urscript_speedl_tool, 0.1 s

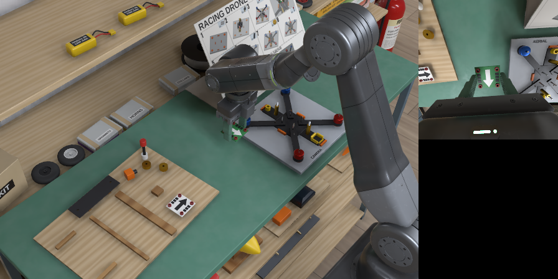R 78 1034 1016, -1 100 0, 65 0 76, 53. Base. Camera 2004, 1 73 69, 100 -1 0

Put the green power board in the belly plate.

speedl(in_tool([-0.060, 0.223, 0.001, -0.01, -0.03, 0.04]), a=5)
rq_move(156)
set_base([0.000, 0.000, 0.00])
